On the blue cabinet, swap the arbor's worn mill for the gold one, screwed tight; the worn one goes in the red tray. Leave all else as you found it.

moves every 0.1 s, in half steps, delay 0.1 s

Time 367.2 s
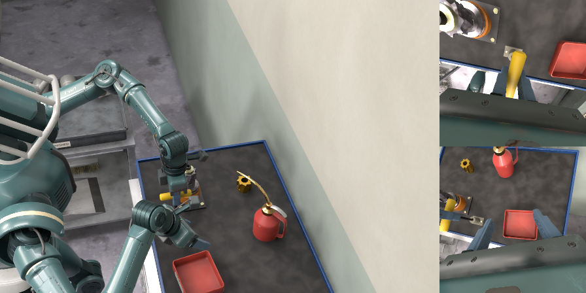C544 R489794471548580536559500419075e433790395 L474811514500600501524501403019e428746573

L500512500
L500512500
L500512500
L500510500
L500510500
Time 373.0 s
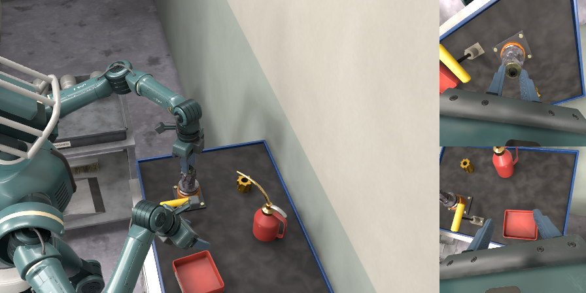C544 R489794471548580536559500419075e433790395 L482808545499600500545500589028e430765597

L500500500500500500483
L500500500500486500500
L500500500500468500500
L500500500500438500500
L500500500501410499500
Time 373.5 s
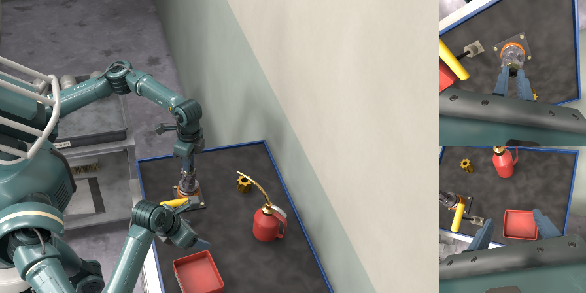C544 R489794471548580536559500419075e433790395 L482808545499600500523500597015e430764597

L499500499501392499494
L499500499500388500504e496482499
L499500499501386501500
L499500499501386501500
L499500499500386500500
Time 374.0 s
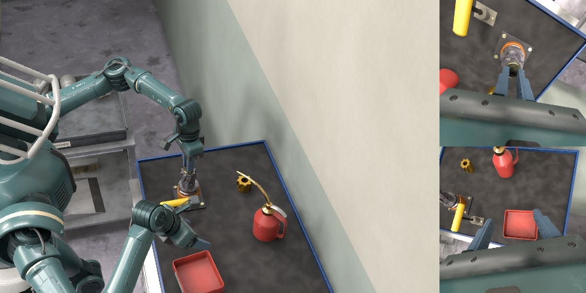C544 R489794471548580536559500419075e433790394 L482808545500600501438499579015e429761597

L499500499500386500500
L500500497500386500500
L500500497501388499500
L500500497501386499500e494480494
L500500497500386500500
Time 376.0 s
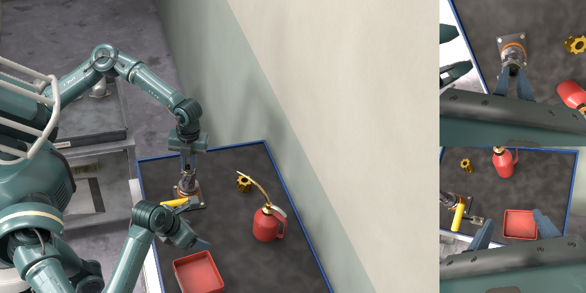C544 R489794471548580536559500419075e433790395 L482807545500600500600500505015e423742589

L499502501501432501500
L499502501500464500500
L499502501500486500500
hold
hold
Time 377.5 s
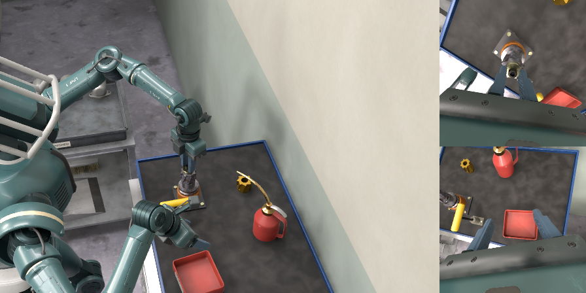C544 R489794471548580536559500419075e433790395 L482808545500600500538501407023e426750594

L500500500499616501500
L500500500499616501500e506514503
L501500499500614500500
L500500500499614499500
L500500500499616501500
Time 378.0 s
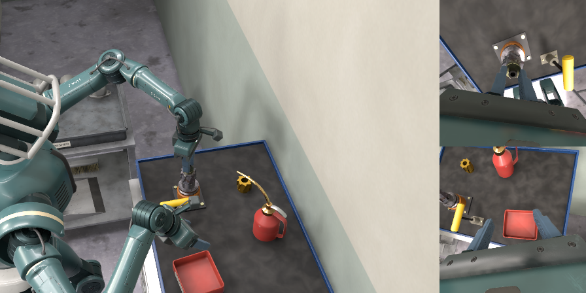C544 R489794471548580536559500419075e433790395 L482808545500600501439500421023e427754595

L500500500499616501500
L500500500500618500500
L500500500499616499500
L500500500499616501500e503510503
L500500500499614501500
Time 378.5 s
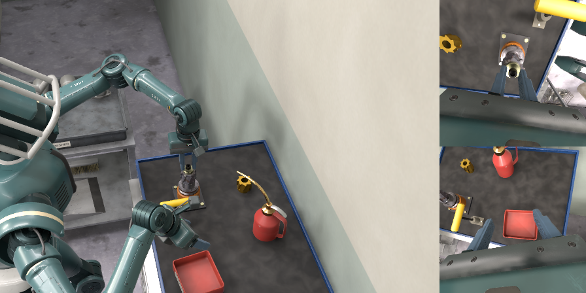C544 R489794471548580536559500419075e433790395 L482807545500600500400500503023e428759597

L500500500500614500500
L500500500500616500500
L500500500499616501500
L500502500499616501500
L500500500499616501500
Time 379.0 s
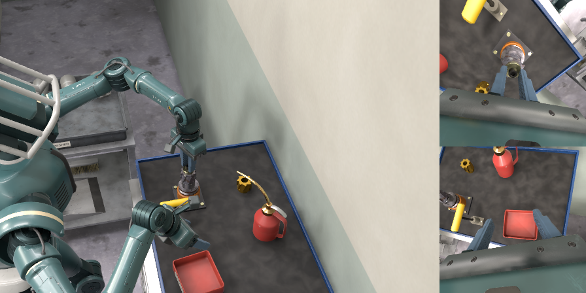C544 R489794471548580536559500419075e433790395 L482808545499600500452499588023e430763597

L500500500500614500500e501508501
L500500497499604499500
L500500500500582500488
L500500500500530500500
L500500500500476500500
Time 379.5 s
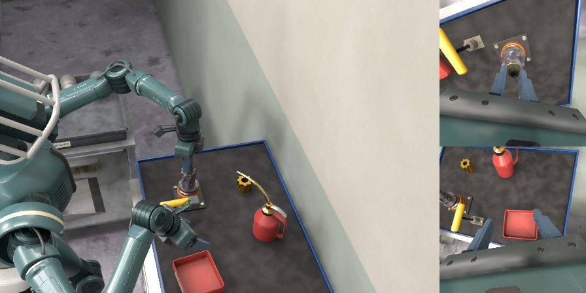C544 R489794471548580536559500419075e433790394 L482808545500600501536500593016e430764597

L500500500500428500500
L500500500500400500500
L500500500500386500494e496484499
L500500500500384500500
L500500500503384500500
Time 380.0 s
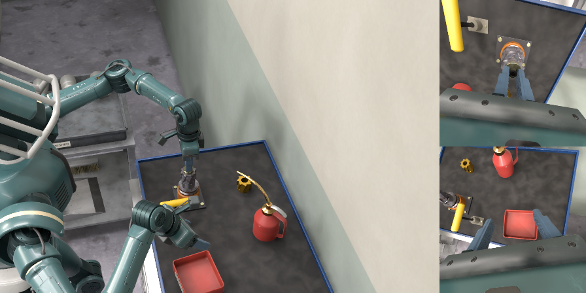C544 R489795471548580536559500419075e433790395 L482807545500600500462500593015e429762597

L500500500503384500500
L500500500501386499500
L500500500500384500500e494482497
L501500499500382500500
L501500499501384499500
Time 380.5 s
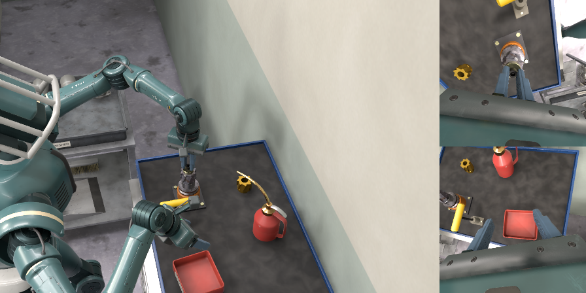C544 R489794471548580536559500419075e433790395 L482807545499600500400499503015e428758597

L500500500501386499500
L500500500500384500500
L500500500500384500500
L500500500503386500500
L500500500503384500500e494476489
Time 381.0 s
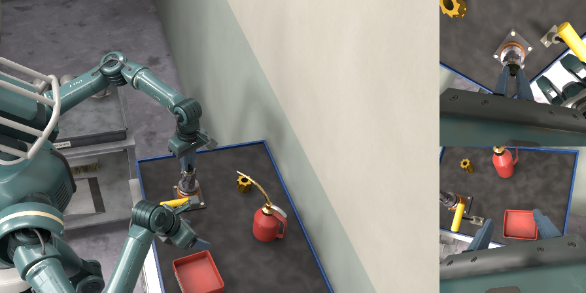C544 R489794471548580536559500419075e433790395 L482807545500600500438500421015e427754596

L500500500503384500500
L500502500501384499500
L500502500501386499500
L500502500501384501500
L500502500501384501500
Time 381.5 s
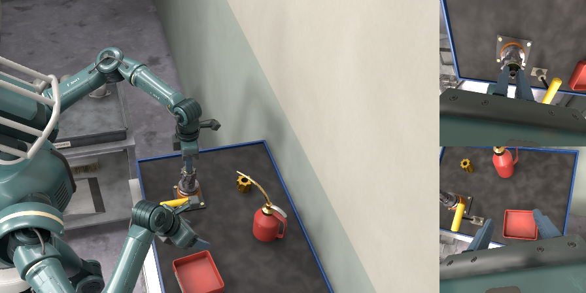C544 R489794471548580536559500419075e433790395 L482807545500600500547500412015e425749594

L500502500503384500500e491476486
L500502500503384500500
L500502500503384500500
L500502500500386500500
L500502500500384500500
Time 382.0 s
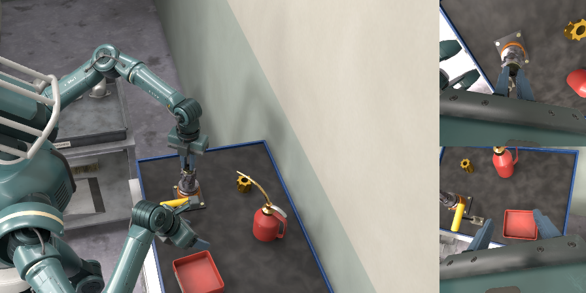C544 R489794471548580536559500419075e433790395 L482807545500600500600500496015e423743590

L500502500501390501500e490476479
L500502500503410500500
L500502500503436500500
L500502500500466500500
hold
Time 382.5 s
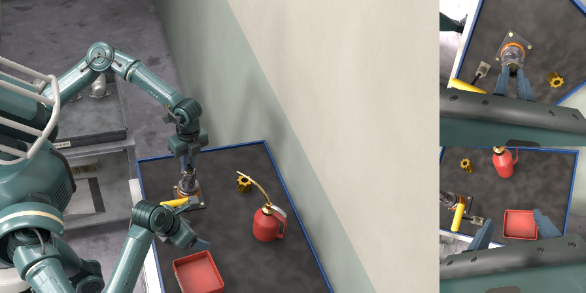C544 R489794471548580536559500419075e433790395 L482807545500600500580500560015e421739586

hold
L500502500500520500510
L500502500500544500508
L500502500499576501500
L500498500499602501500
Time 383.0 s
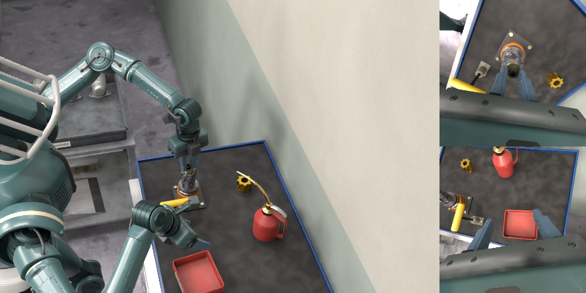C544 R489794471548580536559500419075e433790395 L482807545500600500590500544023e422741588

L500498500497612500500
L500500500499614499500
L500500500500616500500
L500500500500616500500
L500500500499616501500
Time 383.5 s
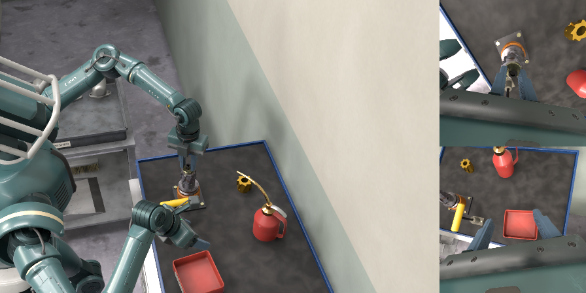C544 R489794471548580536559500419075e433790395 L482807545500600501585501447023e425747592

L500500500499616501500e506516508
L500500500497616500500
L500500500499616499500
L500502500500616500500
L500500500500616500500
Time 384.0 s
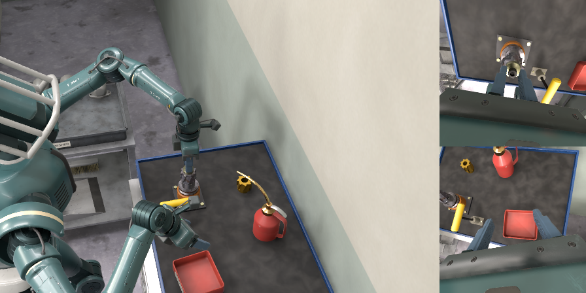C544 R489794471548580536559500419075e433790394 L482807545500600501486501401023e427752595

L500500500499616501500
L500500500497616500500
L500500500499616501500e503512503
L500500500500616500500
L501500499500616500500
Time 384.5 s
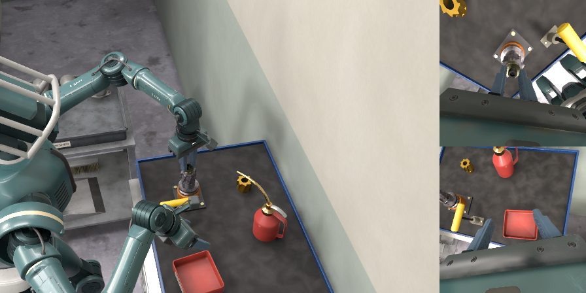C544 R489795471548580536559500419075e433790395 L482807545499600500412500453023e428756596

L500500500497616500500
L500500500497616500500
L500500500499616501500
L500500500500616500500
L500500500500616500500e503508500
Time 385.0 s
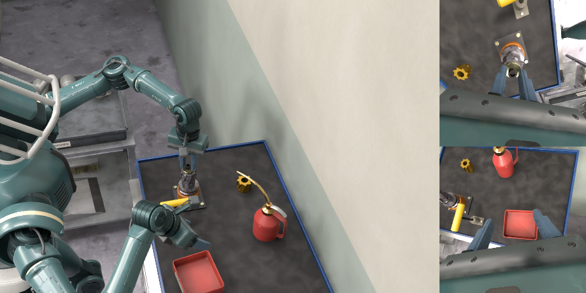C544 R489794471548580536559500419075e433790395 L482807545500600500421500561023e429761597

L500500500500616500500
L500500500500616500500
L501500499499616501500
L500500500499612501500
L500500500500590500500
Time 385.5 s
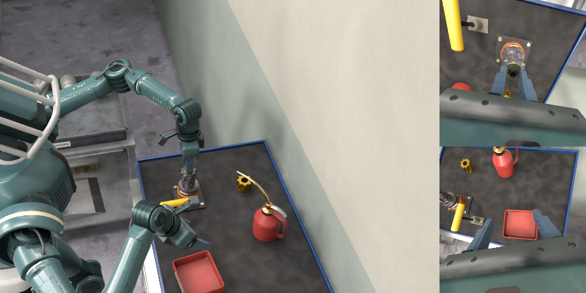C544 R489794471548580536559500419075e433790395 L482807545499600500502500600023e430764597

L500500500500558500488
L500500500500510500500
L500500500500468500500
L499500499500426500500e496488501
L499500499500398500500
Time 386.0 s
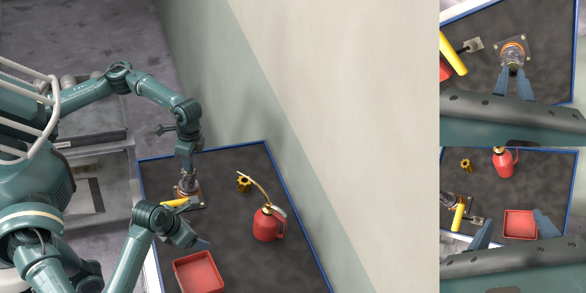C544 R489794471548580536559500419075e433790395 L482807545500600500510500599016e430764597

L499500499500386500494
L499500499500384500500
L499500499501384501500
L499502499503384500500e496482496
L499502499503384500500
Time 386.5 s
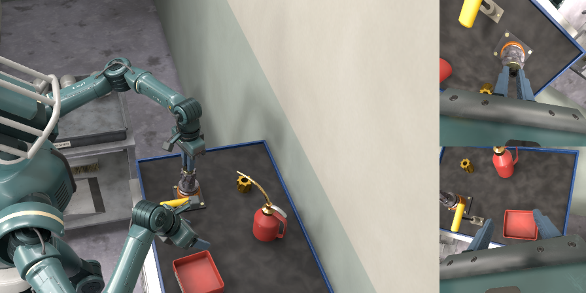C544 R489794471548580536559500419075e433790394 L482807545499600500426499567016e429761597

L500502497500384500500
L500502497500386500500
L500502497500384500500
L500502497501384499500
L501502499501386499500e493480496
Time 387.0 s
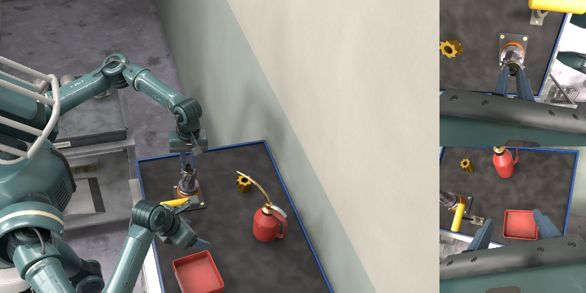C544 R489794471548580536559500419075e432790394 L482807545500600500408500460016e428757596

L501502499500384500500
L501502499500384500500
L501502499501384499500
L501502499501386499500
L501502499503384500500e493480490
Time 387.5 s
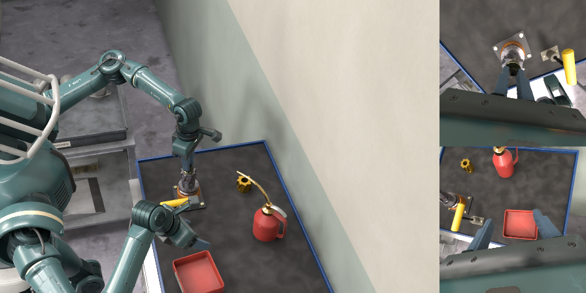C544 R489794471548580536559500419075e433790394 L482807545500600500477500403016e427752595

L501502499503384500500
L501502499503384500500
L501502501500384500500
L501502501500384500500e490474487
L501502501501384499500
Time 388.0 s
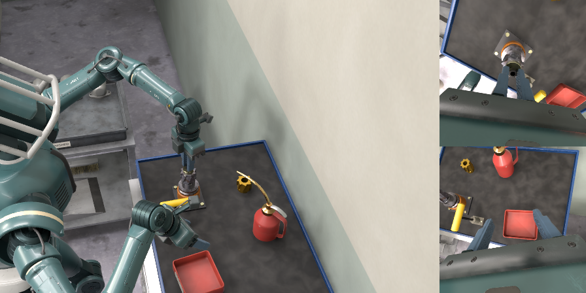C544 R489794471548580536559500419075e433790394 L482807545499600500580500439016e425747592

L501502501503384500500
L501502501503384500500
L501502501503384500500
L500502503503390500500
L499502501500412500500
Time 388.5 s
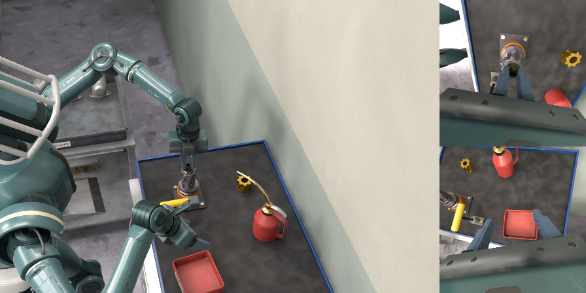C544 R489794471548580536559500419075e433790395 L482807545500600500593500537016e422741588

L499502501500438500500
L499502501501466501500
L499502501501488501500
hold
hold
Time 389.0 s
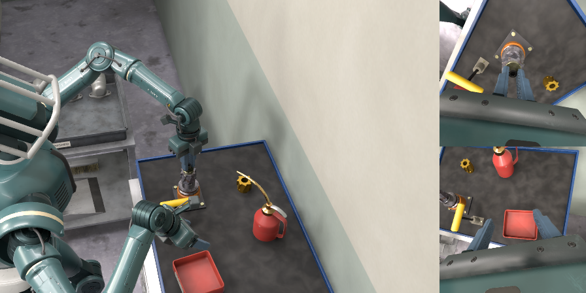C544 R489794471548580536559500419075e433790395 L482807545500600500577500563016e422739587

L499502501500522500510
L499502501500548500507
L499502501500578500500
L500500500500602500500
L500500500499614501500
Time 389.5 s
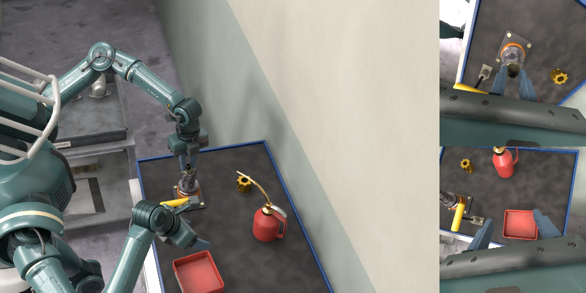C544 R489794471548580536559500419075e433790395 L482807545500600500596500528023e423742590

L501500499499616501500
L501500501499614499500
L500498500499616499500e506516511
L500500500500618500500
L501500499500618500500
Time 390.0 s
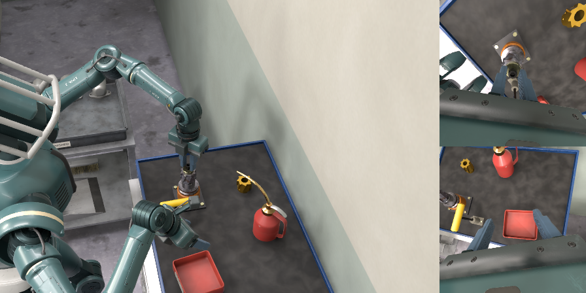C544 R489794471548580536559500419075e433790395 L482807545500600500573500431023e425748593

L500500500499616501500
L500500500499614501500
L500500500499614501500
L500500500499616499500e504514507
L500500500497616500500
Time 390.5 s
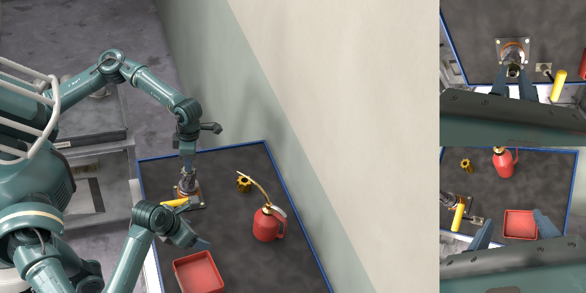C544 R489794471548580536559500419075e433790395 L482807545500600500467500406023e427753595

L500500500499616501500
L500500500500616500500
L501500499499616499500
L500500500499614501500
L500500500499616501500e503510503
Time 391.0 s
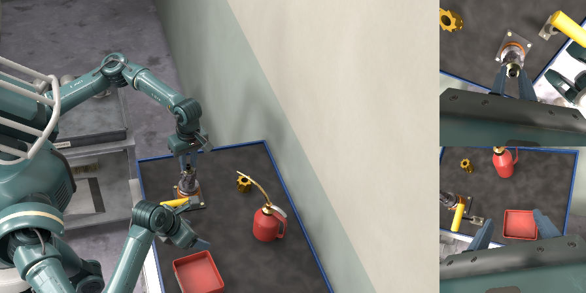C544 R489794471548580536559500419075e433790395 L482807545500600500402500481023e428758596

L500500500499616501500
L500500500499616499500
L500500500499616499500
L500500500500618500500
L500500500500616500500
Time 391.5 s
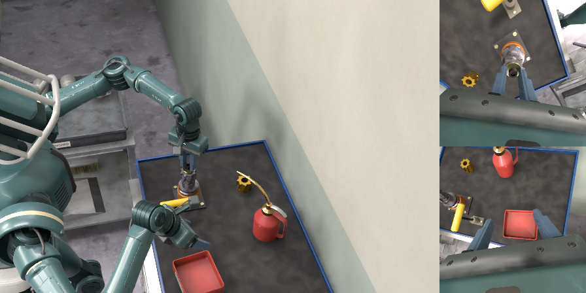C544 R489794471548580536559500419075e433790394 L482807545500600500434500575023e429762597

L500500497499616501500
L500502500499616501500
L500500500500610500500e501504499
L500500500500590500500
L500500500500560500488
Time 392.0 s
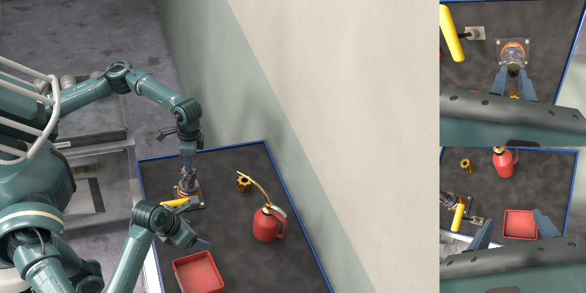C544 R489795471548580536559500419075e433790395 L482807545500600500526500597023e430764597

L500500500500514500500
L500500500500468500500
L500500500500426500500
L500500500500398500500
L500500500500386500494
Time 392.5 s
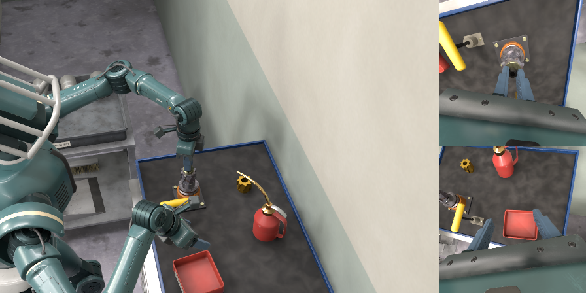C544 R489794471548580536559500419075e433790395 L482807545500600500501500600015e430764597

L499500499501384499504
L499500499503386500500e496482496
L499500499501386501500
L500500497500384500500
L500500497500384500500
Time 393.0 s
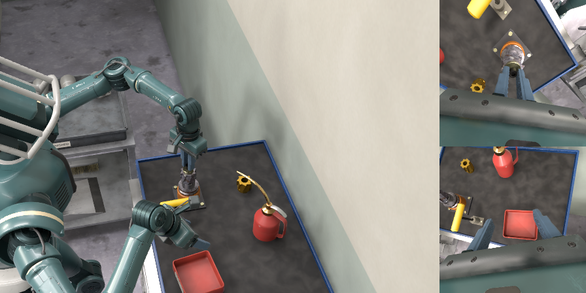C544 R489794471548580536559500419075e433790395 L482807545500600500414499552015e429760597

L501500499500384500500
L501500499500384500500
L501500499501384499500e494478494
L501500499501386499500
L501500499501384499500
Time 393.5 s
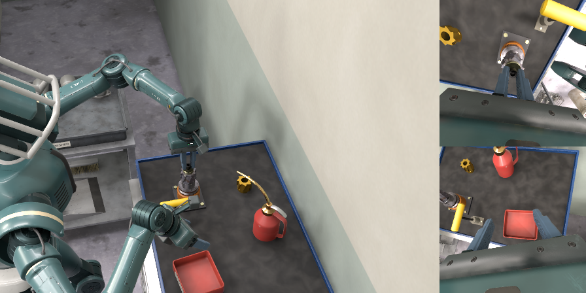C544 R489794471548580536559500419075e433790395 L482807545500600500418500443015e428756596

L501500499500382500500
L501500499500382500500
L501500499501384499500
L500500500503384500500e493476490
L500500500503384500500
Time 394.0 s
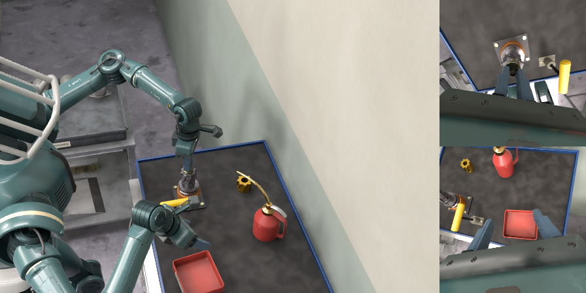C544 R489794471548580536559500419075e433790395 L482807545500600500508500400015e426751595

L500500500503384500500
L500500500501384499500
L500500500500386500500
L500500500501384501500
L500500500501384501500e491476483
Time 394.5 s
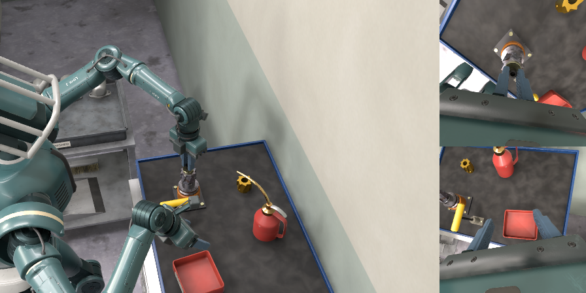C544 R489794471548580536559500419075e433790394 L482807545500600500585500447015e424746592

L500500500503384500500
L500500500503384500500
L500500500501388499500
L500500500500410500500
L500502500500436500500
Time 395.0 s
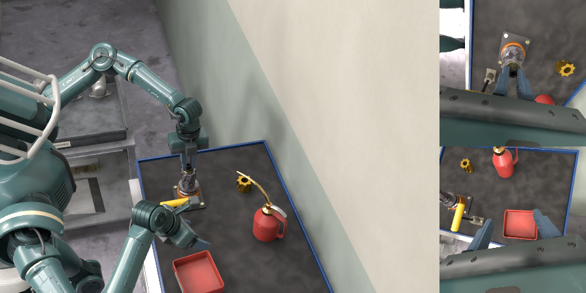C544 R489794471548580536559500419075e433790394 L482807545500600500590500545015e422741588

L499502501500466500500
hold
hold
L500502500501522501510
L500502500501546501508
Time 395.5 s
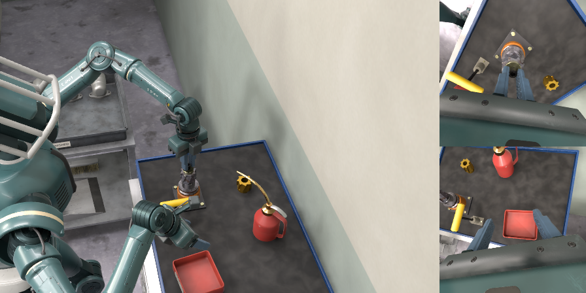C544 R489794471548580536559500419075e433790394 L482806545500600500579500561015e422740588

L500500500500578500500
L500498503497602500500
L500500500499612501500
L500500500500614500500
L501500499499616499500e506518511
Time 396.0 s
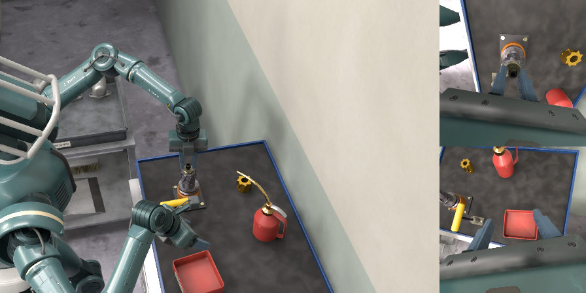C544 R489794471548580536559500419075e433790394 L482807545500600501597501475023e424745591

L500500500497616500500
L500500500499616501500
L500500500500616500500
L500500500500614500500
L500500500500616500500
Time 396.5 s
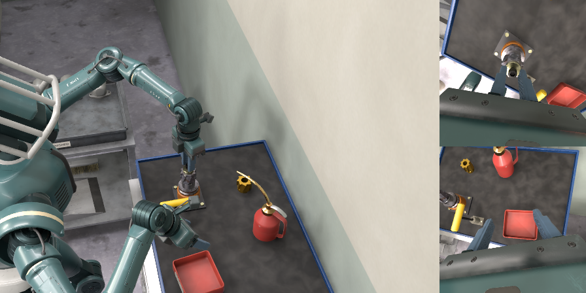C544 R489794471548580536559500419075e433790395 L482807545500600500537501407023e426751594

L500500500499616501500e506514506
L500500500499614501500
L501500499497616500500
L500500500497616500500
L500500500500616500500
